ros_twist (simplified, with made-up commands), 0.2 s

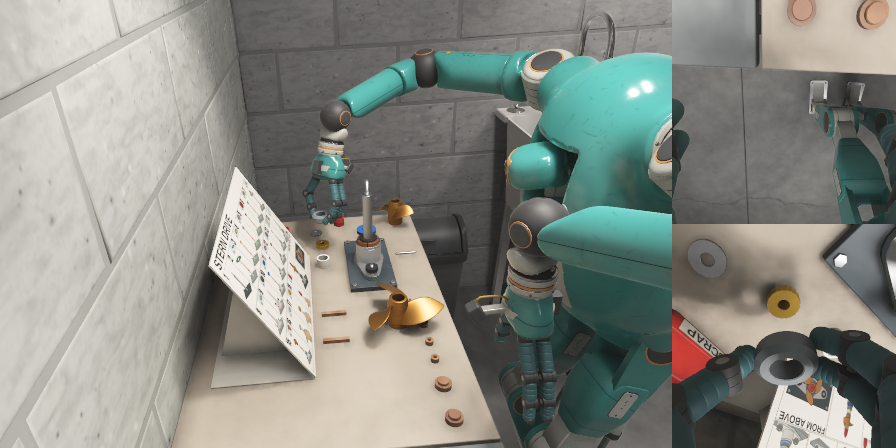R 543 -256 889, 21 24 -95, -72 69 2, 34, tips 0 -26 145, 12 25 146, -12 26 146. L 276 307 907, 0 0 -100, 0 -100 0, 126, tips 0 75 145, 12 -74 147, -12 -74 147. Base. Camera 535 842 1453, -2 -88 -47, -100 5 -5

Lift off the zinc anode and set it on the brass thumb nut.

right_twist: {linear: {x: 0.000, y: -0.001, z: -0.059}, angular: {x: 0.00, y: 0.00, z: 0.00}}
right_gripper: {position: 0.020}
right_thumb: {thumb_x: 0.000, thumb_y: 0.000, thumb_z: 0.000}
right_index: {index_x: 0.000, index_y: 0.000, index_z: 0.000}
right_middle: {middle_x: 0.000, middle_y: 0.000, middle_z: 0.000}
left_twist: {linear: {x: 0.000, y: 0.000, z: 0.000}, angular: {x: 0.00, y: 0.00, z: 0.00}}
left_gripper: {position: 0.126}
left_thumb: {thumb_x: 0.000, thumb_y: 0.000, thumb_z: 0.000}
left_index: {index_x: 0.000, index_y: 0.000, index_z: 0.000}
left_middle: {middle_x: 0.000, middle_y: 0.000, middle_z: 0.000}
cmd_vel: {linear: {x: 0.000, y: 0.000}, angular: {z: 0.00}}
